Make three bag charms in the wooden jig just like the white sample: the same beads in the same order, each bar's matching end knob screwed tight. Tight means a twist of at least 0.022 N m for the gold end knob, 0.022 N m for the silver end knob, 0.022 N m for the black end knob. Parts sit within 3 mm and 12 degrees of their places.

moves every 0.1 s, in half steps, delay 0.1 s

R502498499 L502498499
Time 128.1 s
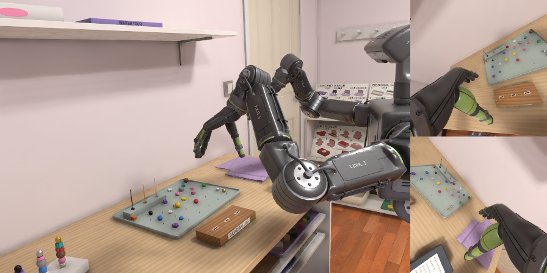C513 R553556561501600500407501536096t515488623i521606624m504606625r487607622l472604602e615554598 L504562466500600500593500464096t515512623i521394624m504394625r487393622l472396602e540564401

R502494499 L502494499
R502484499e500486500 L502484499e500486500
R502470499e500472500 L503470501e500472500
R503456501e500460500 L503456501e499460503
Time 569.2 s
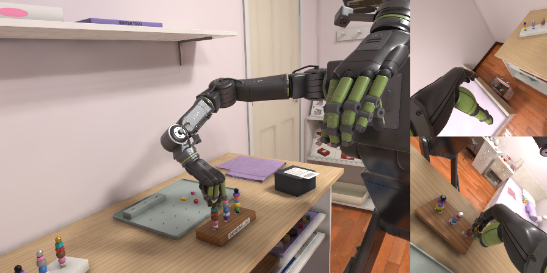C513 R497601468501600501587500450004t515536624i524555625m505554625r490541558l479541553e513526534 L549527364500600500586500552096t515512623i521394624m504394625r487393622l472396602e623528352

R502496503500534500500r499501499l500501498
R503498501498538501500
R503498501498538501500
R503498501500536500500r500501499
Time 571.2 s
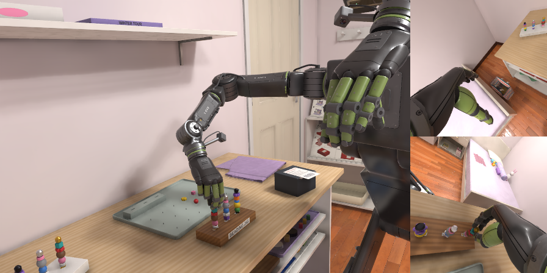C513 R497601468501600500543500410012t511532624i525559625m505560625r490543556l478542551e517523549 L549527364500600500586500552096t515512623i521394624m504394625r487393622l472396602e623528352

Rt503483501i499519500m501518500r500499504l501498505
Rt503489501m501511500r500499503l500499503
Rt502498500r500497504l501498504
Ri500499500r500498504l500499504
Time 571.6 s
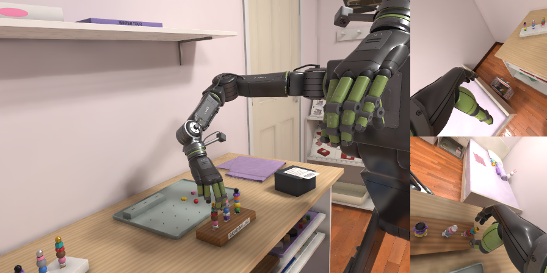C513 R497601468501600500543500410046t514516624i524577625m506577625r490541561l478540555e517523549 L549527364500600500586500552096t515512623i521394624m504394625r487393622l472396602e623528352

Ri500499500
Rr500500502l500500503
Rr500500502
hold
R503494501
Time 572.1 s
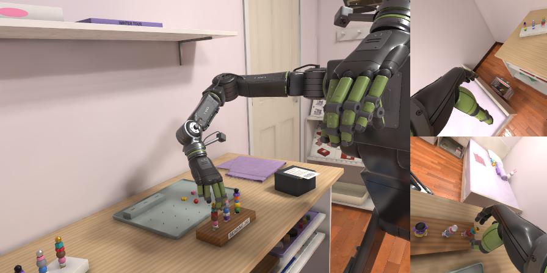C513 R497601468501600500543500410045t515517624i524577625m506577625r490540565l478539559e517523549 L549527364500600500586500552096t515512623i521394624m504394625r487393622l472396602e623528352

R503488501
R503478501
R503464501
R500446504
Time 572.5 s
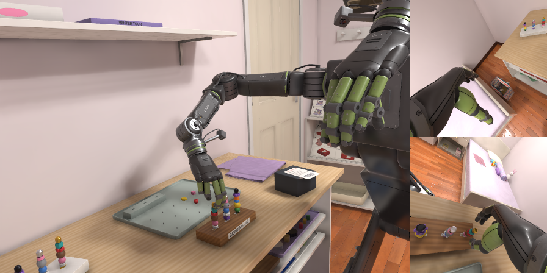C513 R497597468501600500543500410045t515517624i524577625m506577625r490540566l478539560e517521550 L549527364500600500586500552096t515512623i521394624m504394625r487393622l472396602e623528352

R496428512
R491422520
R490436525
R491456527
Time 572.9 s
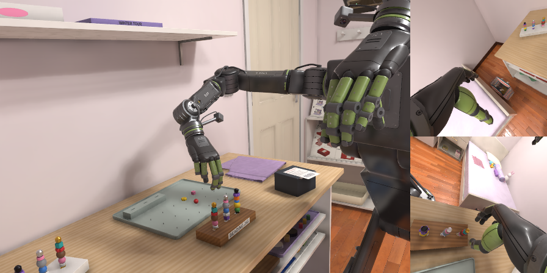C513 R495582472501600500543500410045t515517624i524577625m506577625r490540566l478539560e520516554 L549527364500600500586500552096t515512623i521394624m504394625r487393622l472396602e623528352

R494474520
R496484512
R499492506
R501494502
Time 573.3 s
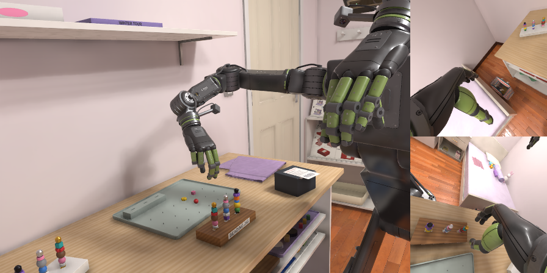C513 R494579475501600500543500410045t515517624i524577625m506577625r490540566l478539560e521515556 L549527364500600500586500552096t515512623i521394624m504394625r487393622l472396602e623528352

hold
hold
hold
hold
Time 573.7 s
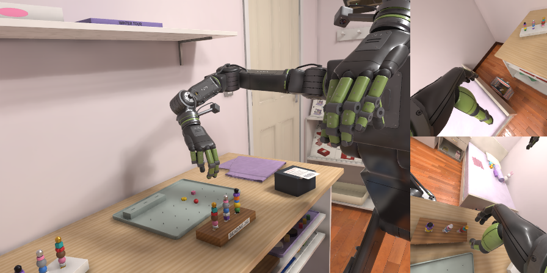C513 R494578475501600500543500410045t515517624i524577625m506577625r490540566l478539560e521515556 L549527364500600500586500552096t515512623i521394624m504394625r487393622l472396602e623528352

hold
hold
hold
hold
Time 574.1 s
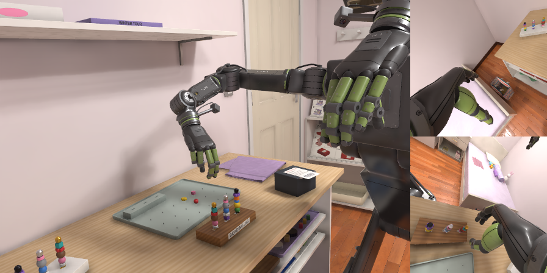C513 R494578475501600500543500410045t515517624i524577625m506577625r490540566l478539560e521515556 L549527364500600500586500552096t515512623i521394624m504394625r487393622l472396602e623528352

hold
hold
hold
hold
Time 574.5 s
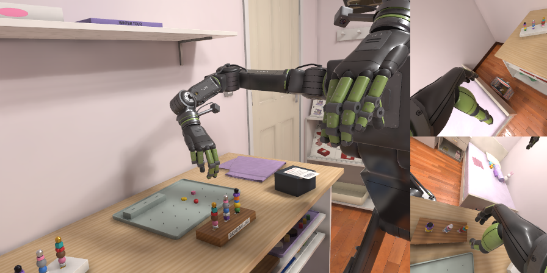C513 R494578475501600500543500410045t515517624i524577625m506577625r490540566l478539560e521515556 L549527364500600500586500552096t515512623i521394624m504394625r487393622l472396602e623528352

done
